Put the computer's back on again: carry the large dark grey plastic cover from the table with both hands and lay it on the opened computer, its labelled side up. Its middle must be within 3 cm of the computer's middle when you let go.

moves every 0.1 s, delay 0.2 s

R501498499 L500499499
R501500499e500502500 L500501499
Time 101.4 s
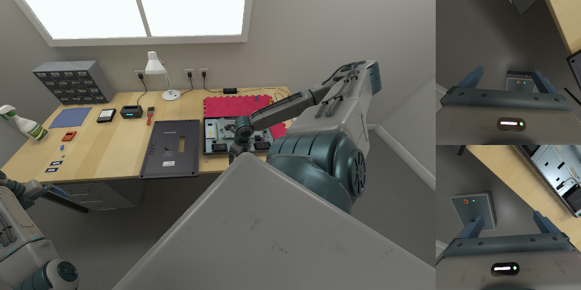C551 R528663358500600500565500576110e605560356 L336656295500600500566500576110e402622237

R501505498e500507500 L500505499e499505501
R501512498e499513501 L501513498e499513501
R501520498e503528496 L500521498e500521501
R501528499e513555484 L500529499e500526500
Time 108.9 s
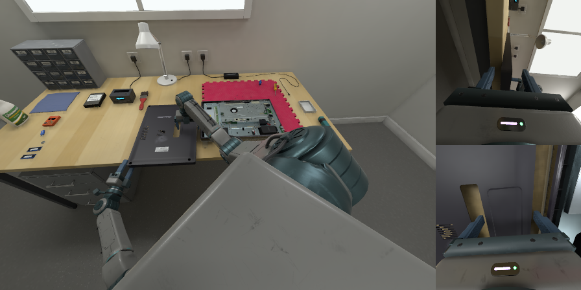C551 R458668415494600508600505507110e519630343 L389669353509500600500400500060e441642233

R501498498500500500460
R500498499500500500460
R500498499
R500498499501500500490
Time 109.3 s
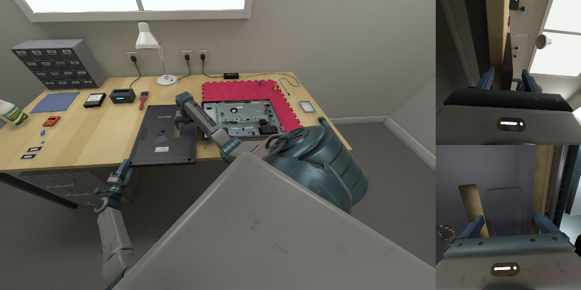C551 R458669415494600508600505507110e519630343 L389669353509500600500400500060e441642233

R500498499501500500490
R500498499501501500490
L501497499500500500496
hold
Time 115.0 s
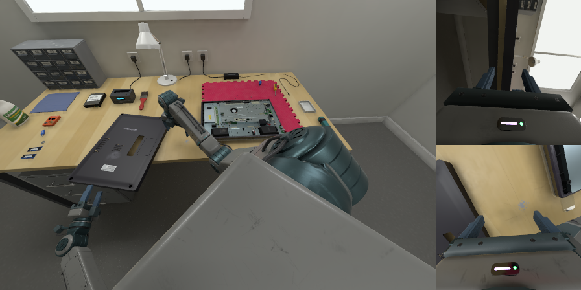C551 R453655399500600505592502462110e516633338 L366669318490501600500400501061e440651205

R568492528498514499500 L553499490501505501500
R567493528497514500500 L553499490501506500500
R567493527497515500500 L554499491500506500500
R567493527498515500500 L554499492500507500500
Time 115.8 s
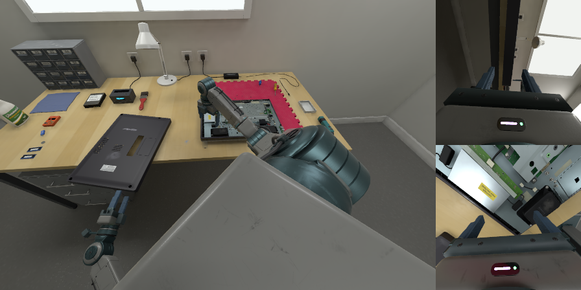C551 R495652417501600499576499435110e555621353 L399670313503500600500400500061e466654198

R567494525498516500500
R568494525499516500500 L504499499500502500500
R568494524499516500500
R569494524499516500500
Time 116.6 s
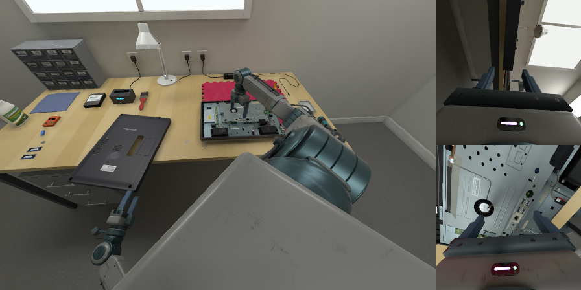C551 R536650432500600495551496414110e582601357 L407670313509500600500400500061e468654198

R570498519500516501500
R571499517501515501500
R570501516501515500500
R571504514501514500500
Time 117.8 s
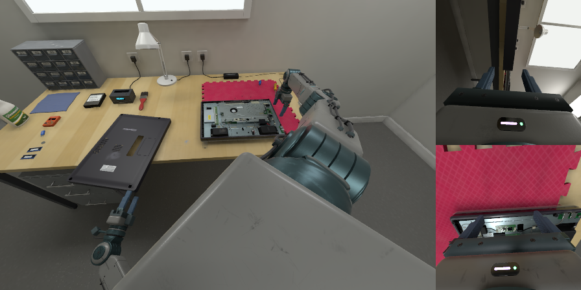C551 R601658447495600498508498400110e590586360 L406670313509500600500400500061e467654198

hold
hold
hold
hold
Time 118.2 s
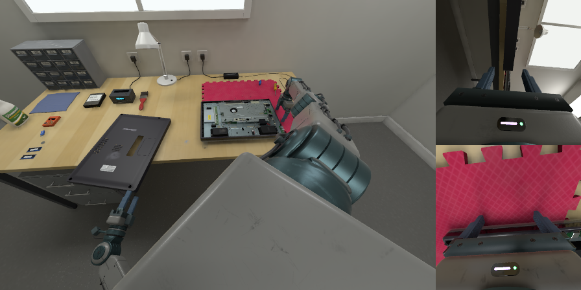C551 R605668446496600499506499400110e586590361 L407670313509500600500400500061e467654198

hold
hold
hold
R499497496 L499499499
R498497496
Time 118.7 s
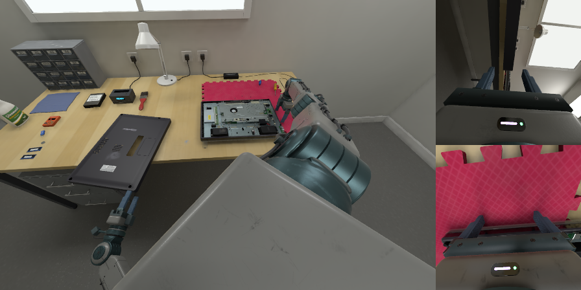C551 R605668446496600499506500400110e585590361 L406670313509500600500400500061e467654198

L499500499
hold
hold
hold
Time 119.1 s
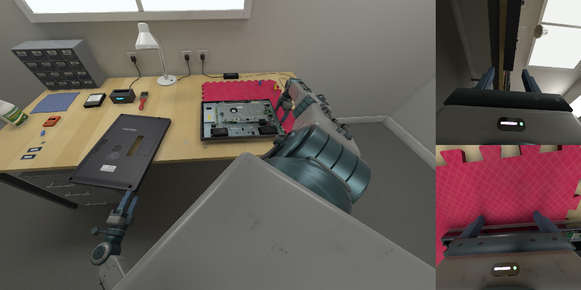C551 R604668445496600499506500400110e587590360 L406670313509500600500400500061e467654198

R495496496
R489495493
R483495491
R480496489
R478497489
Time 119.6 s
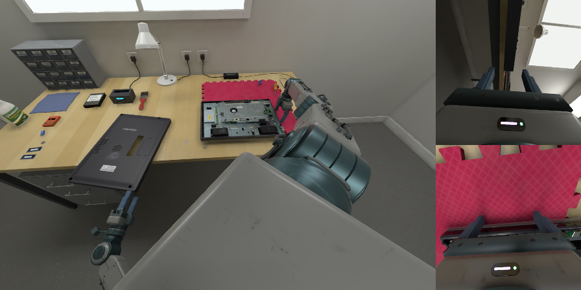C551 R603668445496600499506500400110e589590359 L406670313509500600500400500061e467654198

R474498489
R467499489
R460498490
R460496490
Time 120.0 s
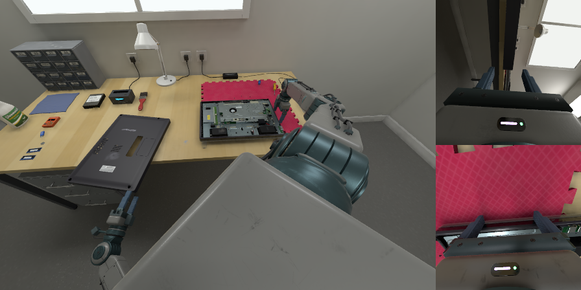C551 R598667442499600500506500400110e594588355 L405670313509500600500400500061e465654198

R463497490
R467498490
R471498490
R470497490
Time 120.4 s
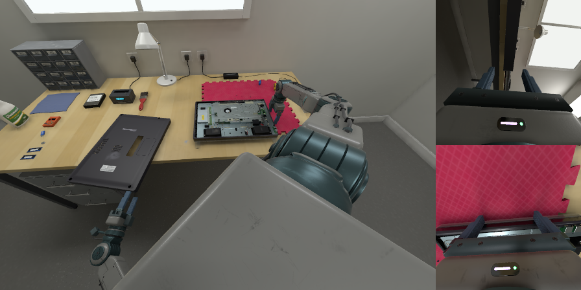C551 R590667440499600500505500400110e598586353 L405670313509500600500400500061e466654198

R468496490
R466496490
R466497490
R467497491
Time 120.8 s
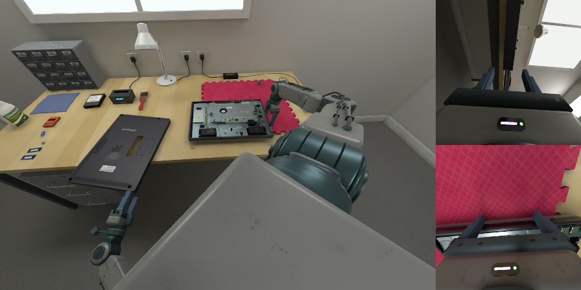C551 R582667437499600500505500400110e600584352 L405670313509500600500400500061e465654198

R467497491
R467497491
R466498491
R466497490
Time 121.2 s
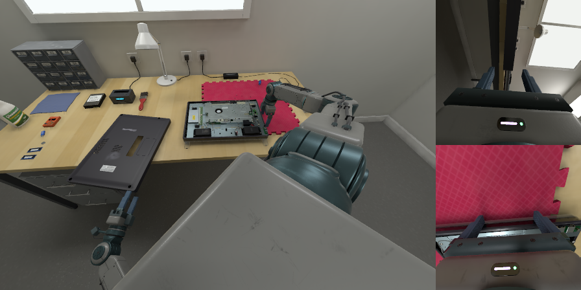C551 R575667434499600500504500400110e600584352 L405670313509500600500400500061e466654198

R465497490
R466497491
R466497491
R469497492
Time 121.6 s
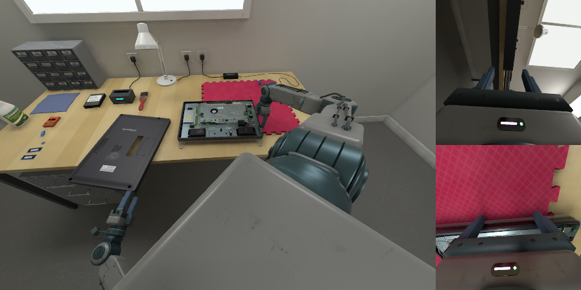C551 R568667432499600500504500400110e600585351 L405670313509500600500400500061e466654198

R473497494
R479497495
hold
hold
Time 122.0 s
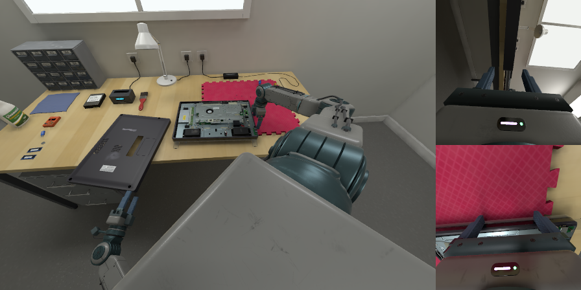C551 R561668429499600500503500400110e599588351 L405670313509500600500400500061e466654198

hold
hold
R509488499500498502500
R522479499500500500500
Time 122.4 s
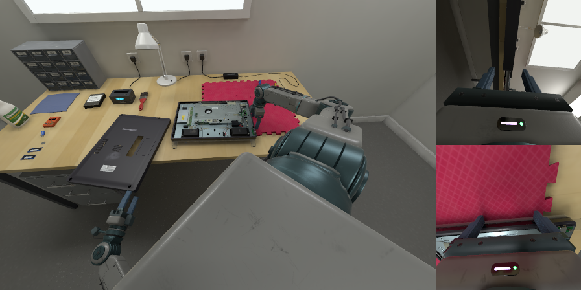C551 R560668429499600499503500400110e599588351 L405670313509500600500400500061e466654198

R517469499499500499500
R498464499498499499500
R473464498497497500500
R454465498496495501500
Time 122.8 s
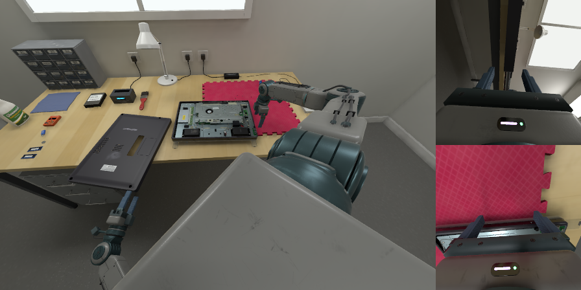C551 R564660429499600499503499400110e604576353 L406670313509500600500400500061e467654199

R440470496496494501500
R433473495496492501500
R427478493497490502500 L498499498
R426482491498489503500
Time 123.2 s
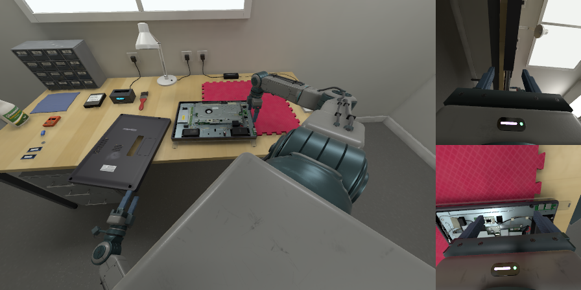C551 R548651428498600494509494401110e597586355 L406670313509500600500400500061e467654199

R425487489498488503500
R426490488499488503500 L500498499
R426493486499487504500
R426495485499486504500
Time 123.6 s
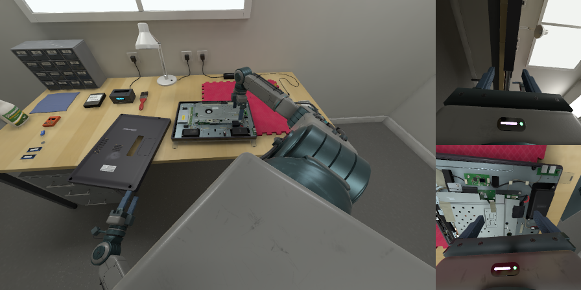C551 R525647425496600491521492403110e579603357 L406670313509500600500400500061e467654198

R427497483499485505500
R428498482499484505500
R428499481500484505500
R429500479500483506500
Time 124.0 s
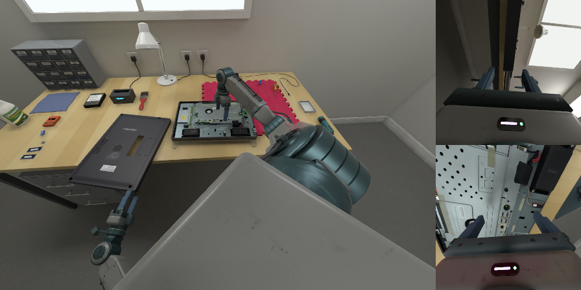C551 R502646421493599489537492407110e559614357 L406670313509500600500400500061e468654199

R429501478500482506500
R430501477499482506500 L500499498
R430501476499481506500
R430501474499481506500
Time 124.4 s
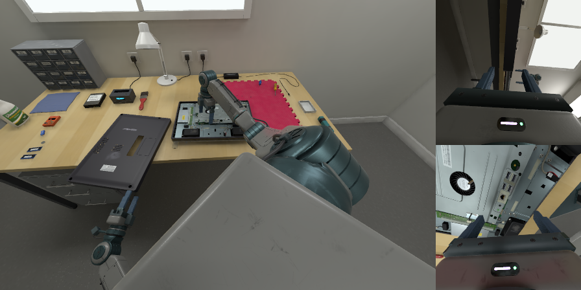C551 R482647415489599487552494415110e544619356 L407670313509500600500400500061e468654199

R430500472499480506500
R431499471499480506500
R432498470499479507500
R433496469499479507500
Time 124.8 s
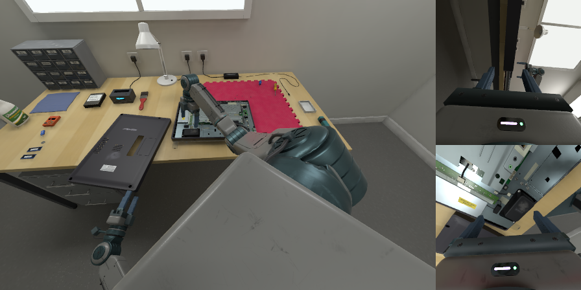C551 R457648407486597482572497430110e520623351 L407670313509500600500400500061e468654198

R434495468498478506500
R434492466498478506500
R435490465497477505500
R436487463497477505500
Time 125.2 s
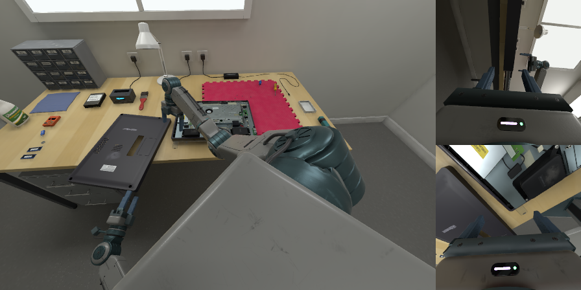C551 R439648398485596477585501447110e506622347 L407670313509500600500400500061e468654199

R439484462496477505500
R442482462496477504500
R451484466496480503500
R462488472497484502500
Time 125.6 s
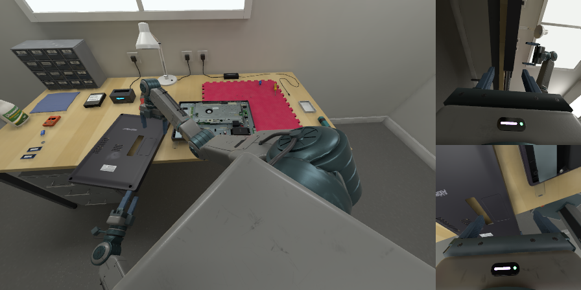C551 R418644387486594469595504470110e489616342 L407670313509500600500400500061e468654199

R477492482498490501500
R489496490
R496497496
hold
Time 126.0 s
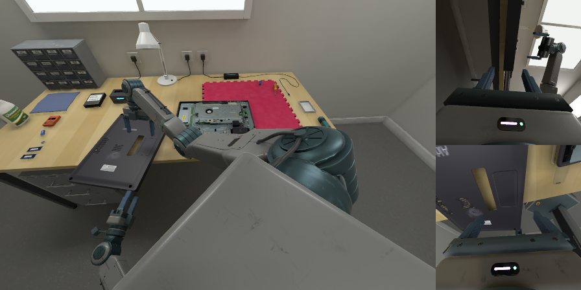C551 R406641379490593464599505486110e477609338 L407670313509500600500400500061e468654199

hold
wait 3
R502499500
hold
hold
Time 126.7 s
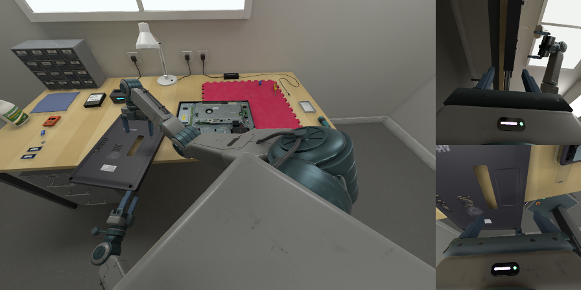C551 R406641379490593464599505487110e476608338 L407670313509500600500400500061e468654199

R501499500
hold
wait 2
R501499499
R501503499e499503501 L501498500e500505501
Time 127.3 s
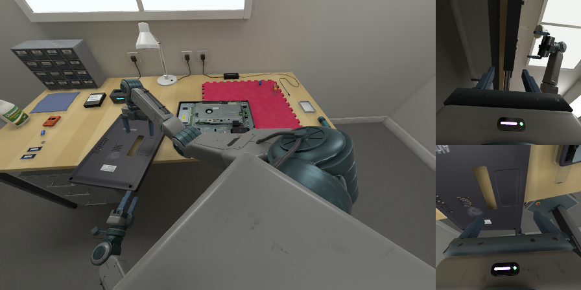C551 R406641379490593464599505487110e476608338 L407670313509500600500400500061e468654199

R501508499e499508501 Le501509501
R501513499e499514501 Le502515501
R500517499e499517501 L500498499e503519501
R500520499e499521501 Le503522501
R500522499e499523501 Le503524502
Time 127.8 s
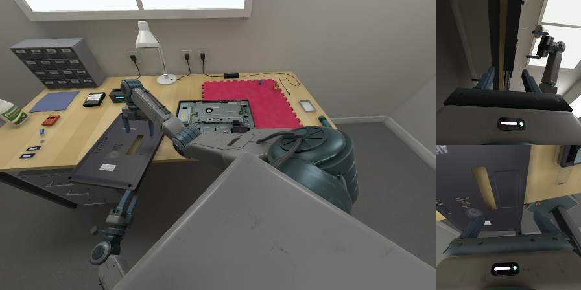C551 R406641379490593464599505487110e476609338 L407667313509500600500400500061e469654199

R501523499e499523501 Le503524502
R501521499e499521501 Le502523503
R501518499e499518501 Le502519503
R501513499e499514501 L501499499e501515502
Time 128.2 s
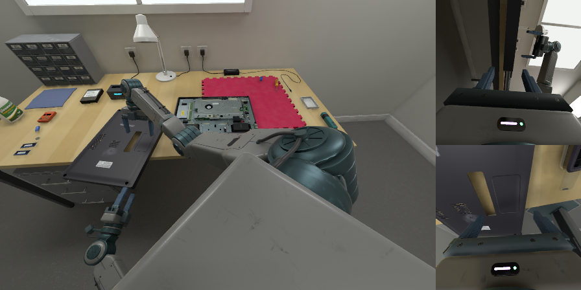C551 R406641379490593464599505487110e476608338 L407660313509500600500400500061e470654199

R501508499 Le500510502
hold
hold
hold
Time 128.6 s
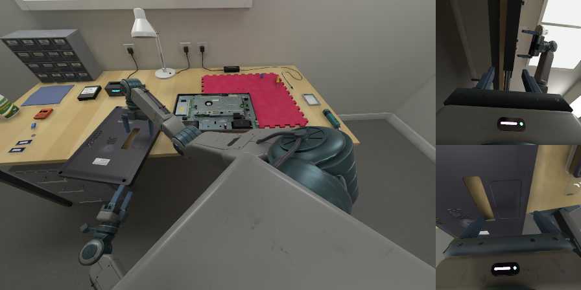C551 R406641379490593464599505487110e476608338 L407654313509500600500400500061e471653199

R500501499 L500499500
R500510499 L501499505500501500500
R500521500500499500500 L501499509500503500500
R500526500 L502499513500504500500
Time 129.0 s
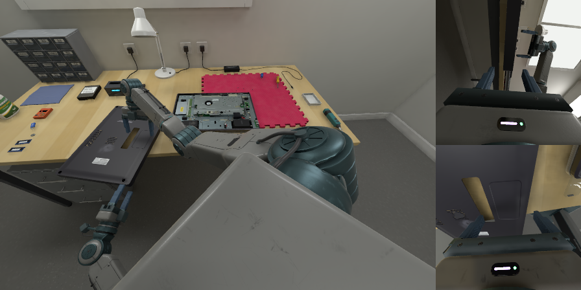C551 R406641379490593464599505487110e476608338 L407654313509500600500400500061e471653200

R500526500 L502499515500505500500
R500521499 L503499515500505500500
R501516499 L503499514500505500500
R500509499 L502499510
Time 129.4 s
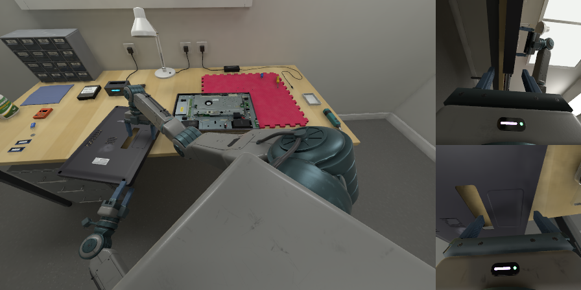C551 R406649379491593463599505488110e476609338 L407654317514500599500400500061e469653203

hold
hold
R501498499501500501460 L500498500500500500464
R501498499501500501460
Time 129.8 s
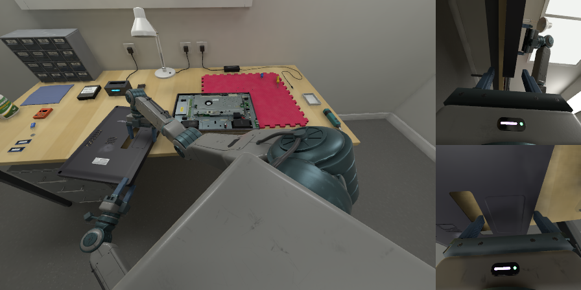C551 R406653379491593464599505488110e477609337 L408654321517500599500400500061e467653207

R501499499500500500460
hold
R500499499500500500490
R500499499500499501490
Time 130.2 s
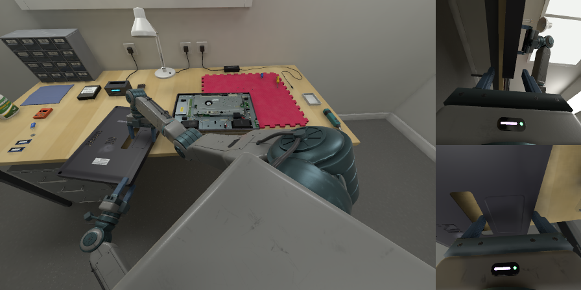C551 R406653379491593464599505487102e477610337 L408654321517500599500400500048e467653207

R500499499500499501490
hold
L501500499500500500496
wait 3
L500500499
hold
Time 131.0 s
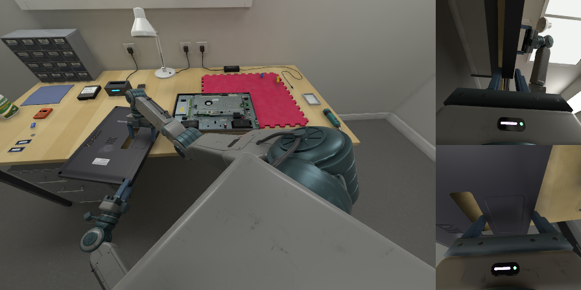C551 R406653379491593464599505487102e477609338 L408654321517500599500400500028e467653207

hold
R501490499500500501500 L499492499
R501480500500501502500 L497483500500501501500
R501463504501505502500 L490467504
R503450509501509503500 L481455509501501502500
R507449514501515503500 L474455516501503502500
R512457517501519502500 L470463522501505501500
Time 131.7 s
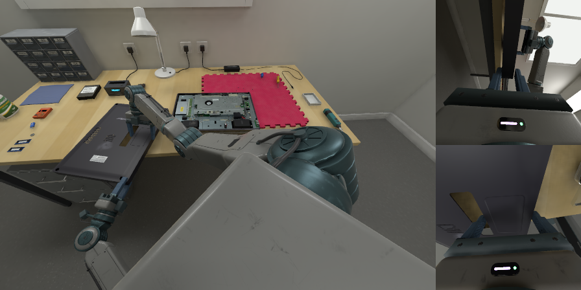C551 R406647380490593464599505484102e477609337 L406648321518500598500400500027e466653207

R516470519500522501500 L470475527500507500500
R520479519500523500500 L472483530500509499500
R524484518500523500500 L476488533499510499500
R527488517500523500500 L480492535499510499500
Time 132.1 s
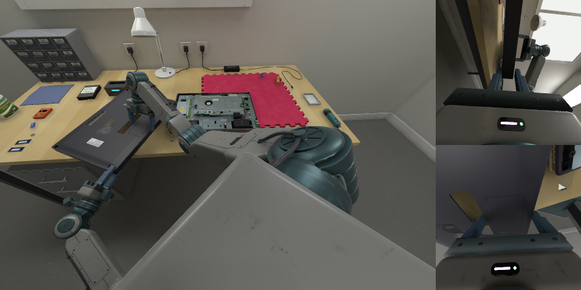C551 R410635386482593469593506462102e481609341 L397637329525498597500400498028e453651215

R531491517500522500500 L485494537499510499500
R533492517500522499500 L489496540499510499500
R536493516500522499500 L494497542498510499500
R538494516501522498500 L498497544498510499500
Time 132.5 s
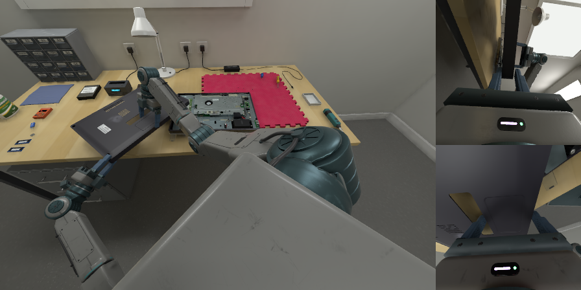C551 R420632392474593475577504436102e491614345 L390635342539497592497400498028e435643229

R542494515500522498500 L503497547497510499500
R545494515500522498500 L508497549497509499500
R548494514500522498500 L514497550497508499500
R551494513500522498500 L520497551496507499500
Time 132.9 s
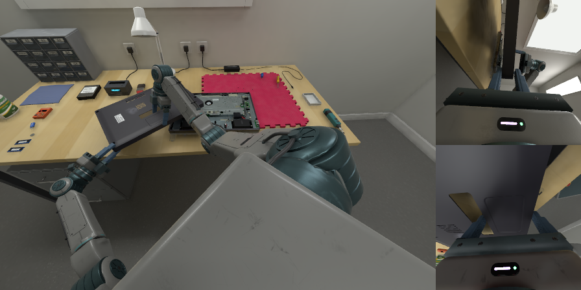C552 R431631397471594480560501420102e500617347 L390634355548497587495400500028e427635239

R555494512500522498500 L527496552496506500500
R559493511499521498500 L533495552496505500500
R562493510499520498500 L539496550495503501500
R564494507499520498500 L544496547495501501500
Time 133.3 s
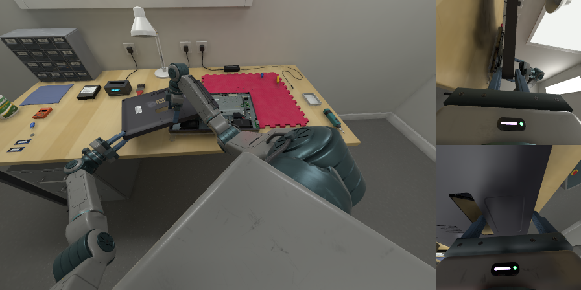C552 R449630402469594487533498406102e521621352 L398634374557499582493400504027e420616257

R565498504499518498500 L549500542495499502500
R562502501499516498500 L549503535495497502500
R546504500499511499500 L537505523
R527503499 L522505512
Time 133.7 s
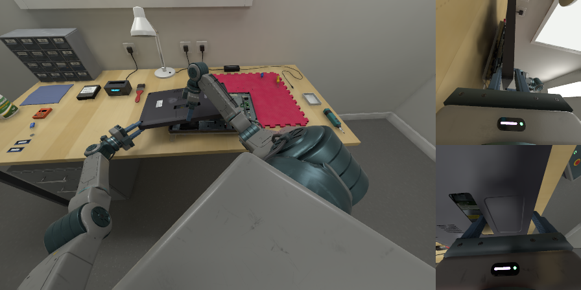C552 R469630404467594491511494401102e546620354 L412634389558504581493401510028e421603268

R511501498
hold
R501498498500499499500 L499500498
hold
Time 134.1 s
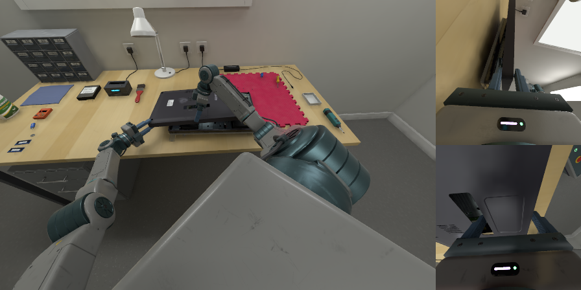C552 R475632405467594493505494400102e554618355 L417636393557505582494401510027e422599271

hold
hold
hold
L500499497499499501510
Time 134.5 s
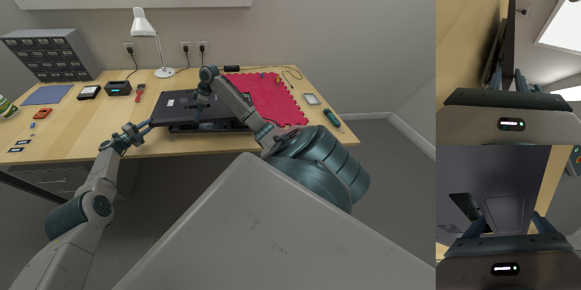C552 R475632405467594493505494400102e555618354 L418636393557505582494401510028e422598271

L500499497499499501505
R502498498
hold
R504498498 L498497495
R508497498 L496496490
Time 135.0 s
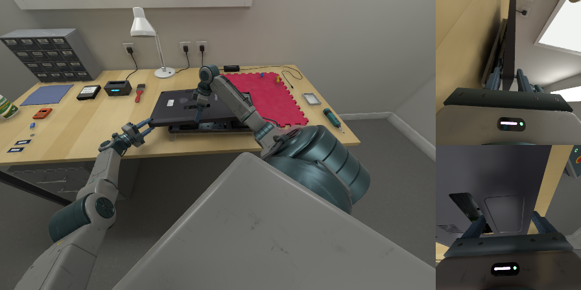C552 R475632404467594492506494400102e555618354 L417636393556506583494401511038e423600270

R515497497500500499500 L491496483
R523497497500501499500 L487495476
R529498497501502499500 L483495470
R532500498 L482495467
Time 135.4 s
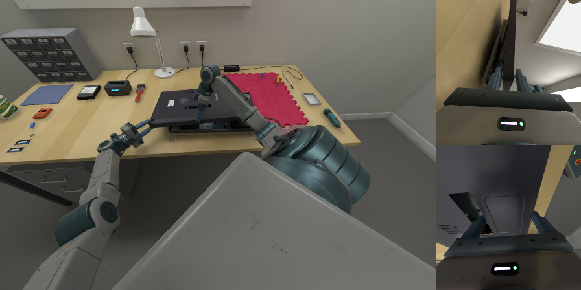C552 R477632404467594492507494400102e558617354 L416636391556506583494401511033e425605268

R531502498502502499500 L481495467
R526501498 L481496468
R519500498 L485497475
R512499499501501499500 L491497484
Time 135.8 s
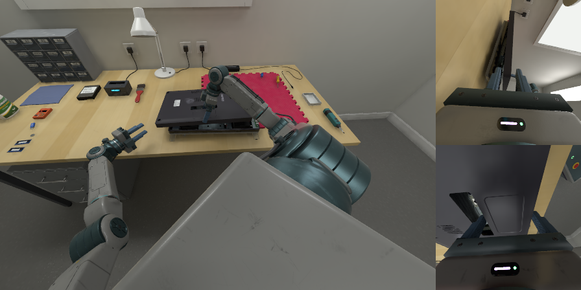C552 R486633404467594493506495400102e571612355 L410635382556507583495401512033e428616261

R506498499
hold
R501497499502501499500
R501497499
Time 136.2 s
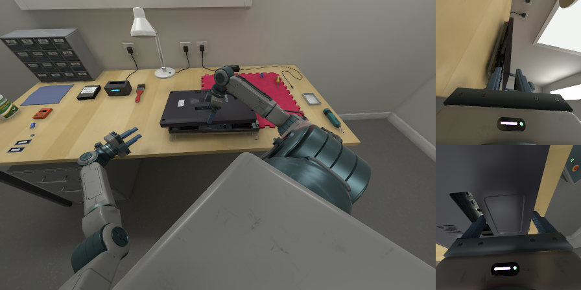C552 R491633404466594493505495400102e578608355 L406635376556507583495401511033e428621257

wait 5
R501496498 L500497497
hold
hold
hold
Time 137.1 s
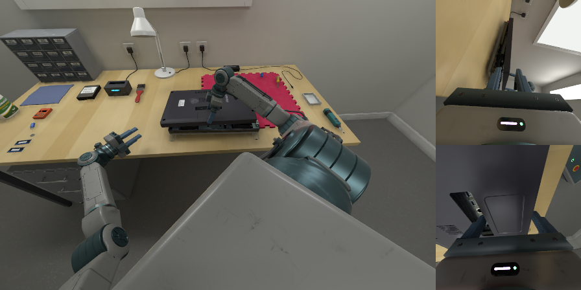C552 R491633404467594494504495400102e578608354 L406635376556506583494401511033e428621256

R500496499
hold
R501496499
R507495500502500499500
R513494502503501499500
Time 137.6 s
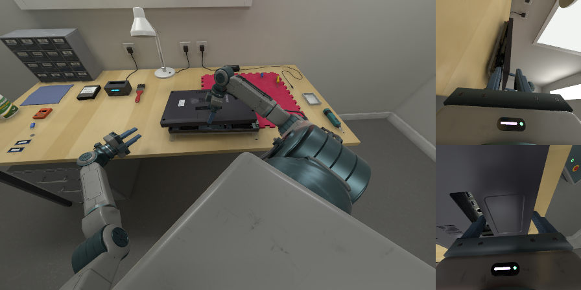C552 R491633404467594494504495400102e578608354 L406634376556506583495401511033e428621256

R519498503505502499500
R520504502506502500500
R516512500508502501500
R510517498509501502500
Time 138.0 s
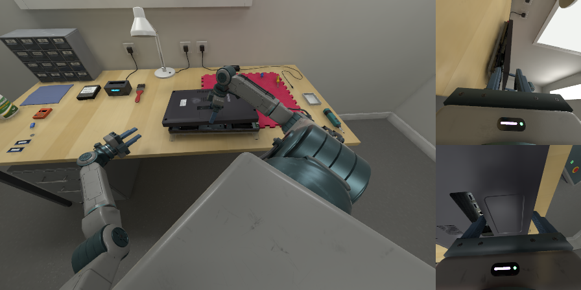C552 R494633404468595495503496400102e582604354 L406635376556506583494401511033e428621256

R505517497508500502500
R502515497506499503510
R501509498
R501503499
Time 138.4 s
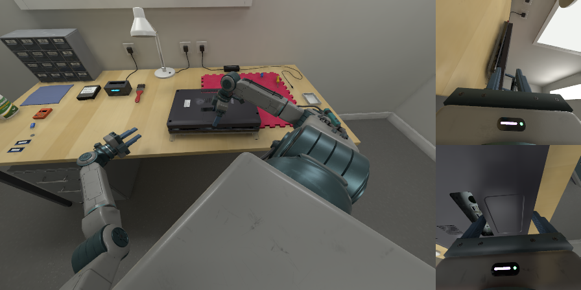C552 R498639404466594502502503400102e590600352 L406634376556506583495401511033e428621256

hold
hold
hold
hold
